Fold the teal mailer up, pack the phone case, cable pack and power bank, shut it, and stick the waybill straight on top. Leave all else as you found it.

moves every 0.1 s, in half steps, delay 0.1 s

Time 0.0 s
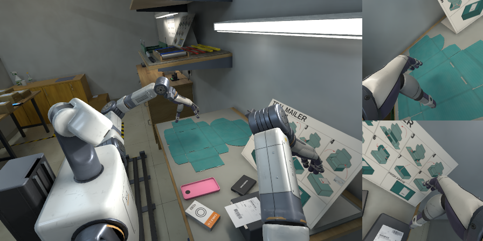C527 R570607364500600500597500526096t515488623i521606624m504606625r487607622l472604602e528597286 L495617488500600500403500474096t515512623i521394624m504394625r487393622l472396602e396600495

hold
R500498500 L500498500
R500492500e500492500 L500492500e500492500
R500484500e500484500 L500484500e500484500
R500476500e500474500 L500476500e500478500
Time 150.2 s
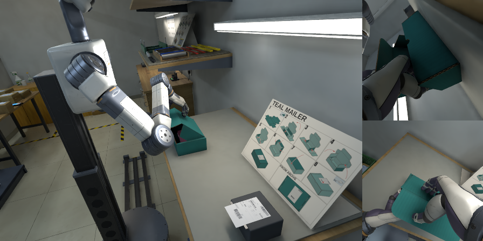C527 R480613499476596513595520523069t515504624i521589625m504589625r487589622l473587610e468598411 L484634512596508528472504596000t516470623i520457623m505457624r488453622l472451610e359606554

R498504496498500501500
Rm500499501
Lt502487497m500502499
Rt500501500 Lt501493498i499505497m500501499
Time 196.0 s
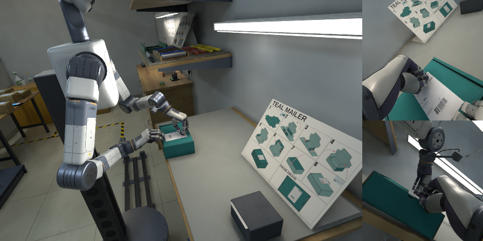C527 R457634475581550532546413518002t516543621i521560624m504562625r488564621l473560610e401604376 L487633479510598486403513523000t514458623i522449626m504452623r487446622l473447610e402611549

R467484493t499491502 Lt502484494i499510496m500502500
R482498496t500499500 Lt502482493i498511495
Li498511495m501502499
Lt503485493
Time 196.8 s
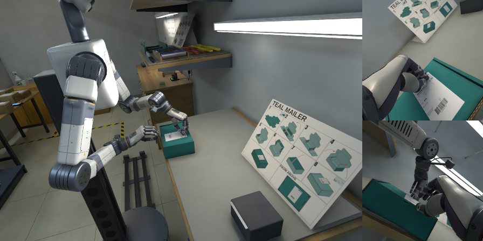C527 R452631474581550532546413518015t515532624i521561625m504562625r488562621l473564610e398602375 L487633479510598486403513523000t514453622i523449626m503452624r488449622l473447610e402611549

hold
R500504500 Lt502488494i498510496m501503499
R496538497 L498508501499500503500t501497498i498505498m501500500
R491586496 L496516500498500505500t500504501i499501500m500498501
R499584498 L493520499i499501500
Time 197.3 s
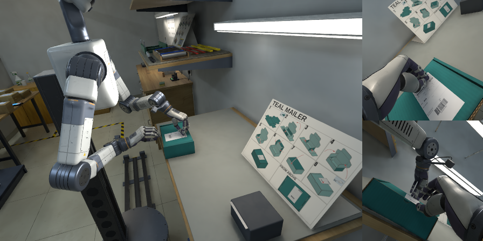C527 R451636474581550532546413518015t515532624i521561625m504562625r488562621l473564610e399604377 L487633479509598485403512523000t515455622i523449626m504452624r488449622l473447610e402611549

R515546503 Lm499498502
R524516503
R525504505 Lt500501500
R522502504
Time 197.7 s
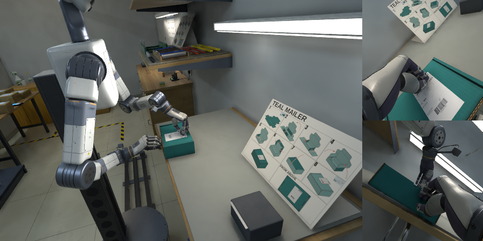C527 R454645474581549532546413518014t515532624i521561625m504560624r488561621l473564610e400605380 L487633479509598485403512523000t514457623i523449626m503451623r488449621l473447610e402611549

R525502505r500502501
R525504505m499503502
R522504504499500503500i500501500m499504502 Lm500499502
Rm499505503r500504502 Lm500499502
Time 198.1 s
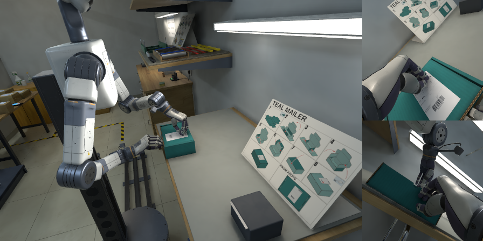C527 R456645475581549532546413518013t515532625i521561625m504559624r488560621l473564610e401606381 L487634479509598485403512523000t514458623i522449626m503452623r488449621l473447610e402611549

Rr499504502 Lt500498499i499502499
Rm500506502 Lt501490497i499506498m500500501
Rm500506502 Lt502482493i498510495m501502499
L490518498t503482493i498511495m501503499
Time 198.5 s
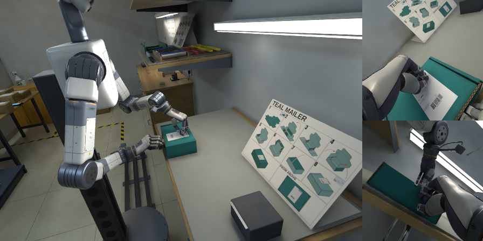C527 R456645475581550531546413518014t515532625i521562625m504560625r487561622l473564610e401606381 L487634479509599485403512523000t514456622i522450626m504452623r488449621l473447610e402611549

Rm500506502 L478518496
Rr500504501 L467518493
Rm500507503 L464518492500498504500t503485494
L465518494
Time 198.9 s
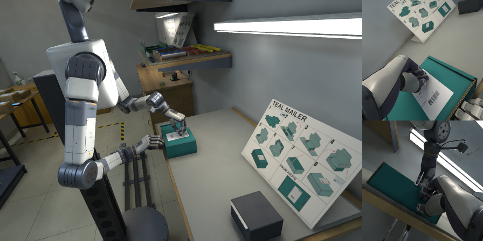C527 R456645475581550531546413518014t515532625i521562625m504560625r488562622l473564610e401606381 L482634478509599485403512523000t514454622i522450625m504451623r488449621l473447610e398612548

Rm500507503 L465518494t502490496i498508497m500503500
L465518494497498504500t501499499i499504499m500500501
Rm500508503 L463518495t500503500i499502499
L462518493m499499501
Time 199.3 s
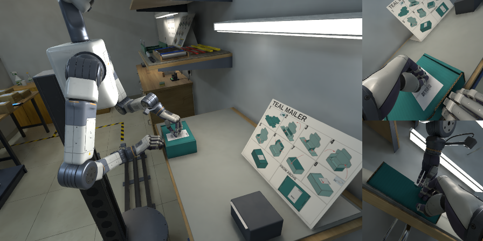C527 R456645475581550531547413518014t515532625i521562625m504560625r488562622l473564610e401606381 L476634477509598485403512521000t514455622i522448626m504450624r488449621l473447610e393612548

L464518492t500501500
Rr499503501 L465518494
Rm500509503 L465518494t501498500m500500502
L473518496500498504500t502490496i500504498m501503500
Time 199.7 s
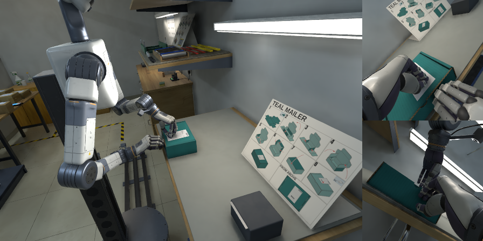C527 R456645475581550531547413518014t515532625i521562625m504560625r488562622l473564610e401606381 L469634475509598485403512521000t513458623i521451625m503450624r488449621l473447610e387613548

Lt504482493i499508496m501505499
Rm500509503r499503500 Lt504481492i499509496
Lt504482493i498508496
L496516500
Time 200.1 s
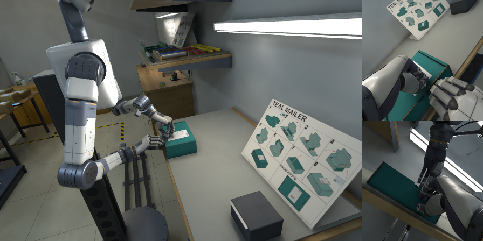C527 R456645475581550531547413518014t515532624i521562625m504561625r487563621l473564610e401606381 L467634475509599486403512520000t513456622i522454624m504450624r488449621l473447610e386613547

R500490496m500510503r500503501e504498491 L497504499504500512500
R489478488e499490480 L502486499510500524500t505483493e550504476
R483466473r501499500e495478464 L507466510513500529500t505487495i499504498m501503499r500499500l500499500
R482458457501498502500t500497500i500503500m500505501r501500500l500502500e497468447 L512452527514500527500t503495498i500497500m500500499
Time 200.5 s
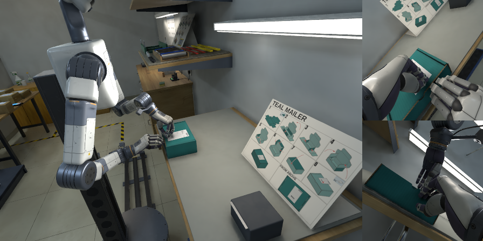C527 R455642473581550531547413518018t515532625i521562625m504569628r487565622l473564610e401605379 L467632475499600491402501521000t512456622i521453624m503450625r488449621l473447610e390614545

R497456447502496504500t500491500i500510500m500504498r500507499l500509500 L511456546512500523500t502514501i502483501m499484502r500489500l499488500e567486515
R514458441503494505500t500497500i500503500m500495498r500501500l500503500 L512462561509500518500t502518501i502481502m499486501l499487500e561478542
R529458439503494505500t500488500i500511500m500505498r500511500l500511500 L515468571t501516502i501485500m500488501r500489500l500491500e537478553
R532460437503494505500t500494500i500507500m500504499r500505500l500506500 L516472573500500504500t500511501i499489500m501493500r500492500
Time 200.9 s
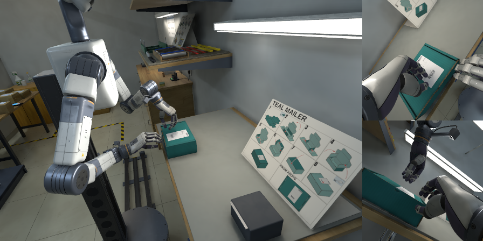C527 R456632460578552535549415519030t515525625i521569625m504570626r487570622l473571610e405595362 L469623488484599498403485520021t514471624i523435626m503435626r488438621l472434610e406610550

R532458436502494504500t500487500i500513500m500512500r500512500l500513499 L513472572496500497500t500510500i499490499m501490499r500489500l501490500
R531458434504494503500m500510500r500509500l500511500 L511470571493500490500t501509501i499490500m501491500r500493501l499489501
R529462439505494504500t500489500i500510500m500510500r500511500l500510500 L507472569489500483500t501509500i499492499m500491499r500489500l500488500
R527464445503496505500t500491500i500505500m500506500r500506500l500506499 L508476566486500478500t501504500i499494500m500492500r500495500l500488500
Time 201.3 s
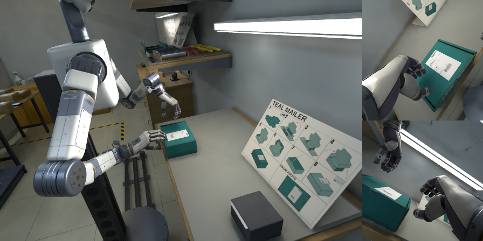C527 R462624447574554540551416519056t515512625i521583626m504584626r487583622l473587610e413581349 L472617502490599493403491521043t515482625i521424626m504425626r488426622l472423610e401606562

R525468453502496504500t500490500i500509500m500508500r500509500l500506498 L506480558484500474500t500510500i500491500m500490500r500487500l501489499
R519476463501496502500t500482499i500518500m500518500r500517500l500512495 L504484546483500473500t500520500i500481500m500480500r500482500l501486496
R512486476t500482498m500519499r500519500 L502490529487498480500t500526499i500475499m500475500r500474500l501484494
R503494489i500510498m500513499r500513499 L499496512494500489500t500520498r500480499
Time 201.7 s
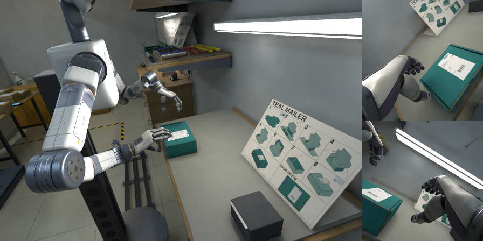C527 R466618439571555543552417520094t515493624i521602626m504602626r487601622l473598605e419570342 L473613512507598482403511520084t515502625i521403626m504403626r488404622l473405607e386602572

Ri500504499l499506497 Ll500492496
L502502499l499496498
Ll499497498
hold
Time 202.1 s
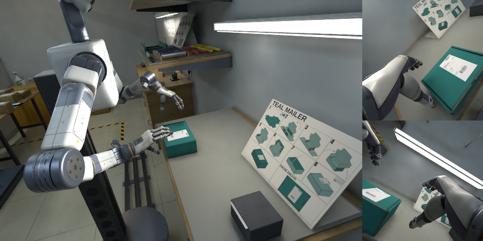C527 R467618438572555543552417520096t515488623i521604625m504606625r487606621l472604602e419570342 L474613512509598482403512521096t515512623i521395624m504394625r487394621l472397603e385602572

hold
hold
hold
hold
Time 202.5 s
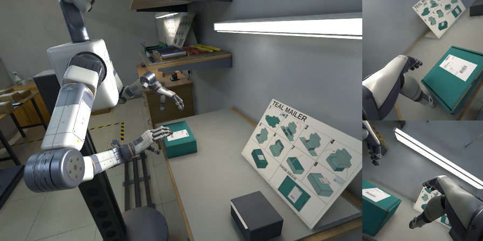C527 R466618438572555542552417520096t515488623i521604625m504606625r487607621l472604602e419570342 L474613512509598482403512521096t515512623i521395624m504394625r487394621l473399604e385602572

hold
hold
hold
hold
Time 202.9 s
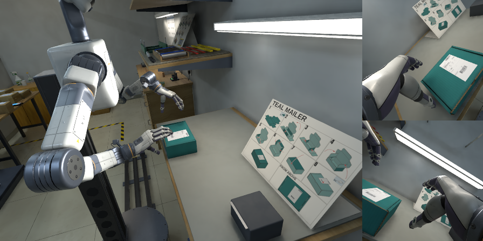C527 R466618438572555542552417520096t515488623i521604625m504606625r487607621l472604602e419570342 L474613512509598482403512521096t515512623i521395624m504394625r487394621l473399604e385602572

hold
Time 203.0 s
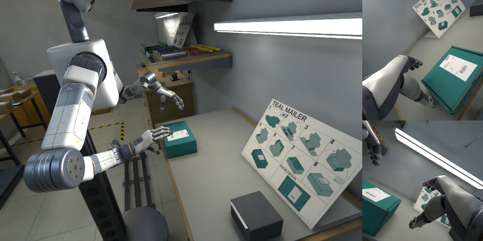C527 R466618438572555542552417520096t515488623i521604625m504606625r487607621l472604602e419570342 L474613512509598482403512521096t515512623i521395624m504394625r487394621l473399604e385602572

hold
hold
hold
hold
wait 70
done
